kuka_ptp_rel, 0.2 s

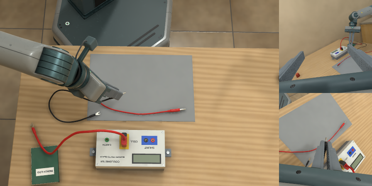R joints 78 80 -81 112 -77 62 -67, 543 -387 902, 24 45 -86, 96 2 27, 8. L joints 31 23 -4 129 -97 69 -25, 559 78 1101, 37 -92 -7, -92 -36 -16, 128. Torso joints 643. Camera 912 -635 1997, -28 25 -93, 63 77 2

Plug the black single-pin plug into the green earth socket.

R: PTP_REL {A1 4.48, A2 -0.70, A3 -2.71, A4 0.36, A5 -3.67, A6 3.50, A7 -3.34}
R: GRIP(0.0)
L: PTP_REL {A1 0.22, A2 0.03, A3 0.00, A4 0.02, A5 0.01, A6 0.06, A7 0.23}
SET_torso({t1 -1.6})
